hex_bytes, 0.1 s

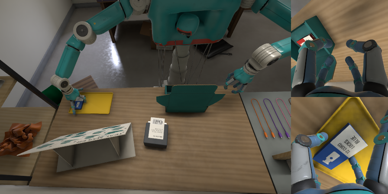R -501 792 470, 0 100 1, 100 0 -4, 62, tips 0 -38 123, 93 0 111, 0 38 123, -92 0 112. L 398 637 432, -21 98 0, 94 20 26, 40, tips 0 26 123, 27 0 123, 0 -27 123, -27 0 123. Base. Camera 810, -6 85 52, 100 7 0

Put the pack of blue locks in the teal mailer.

80080080080080080081B800800800800800800800800800800800800800800800800800800AF2800800800800800800800800800800800800800800800
